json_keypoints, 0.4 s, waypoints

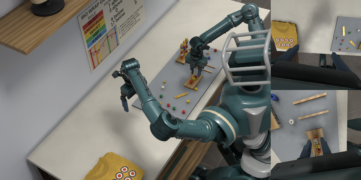R 421 -151 862, 1 0 -100, -99 -16 -1, 31. L 390 342 1087, 0 0 -100, 0 -100 0, 110. Base. Camera -439 1055 2289, 52 -46 -72, -73 -68 -10
{"right": {"points": [420.6, -150.9, 982.1, 446.3, -147.2, 862.2, 396.3, -155.1, 861.9]}, "left": {"points": [389.9, 342.2, 1206.9, 390.1, 277.2, 1086.9, 389.9, 407.2, 1086.9]}, "base": [0.0, 0.0, 0.000]}

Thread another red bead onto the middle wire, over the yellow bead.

{"right": {"points": [417.9, -145.8, 1057.4, 443.8, -142.0, 937.6, 393.8, -149.8, 937.2]}, "base": [0.0, -0.1, 0.000]}
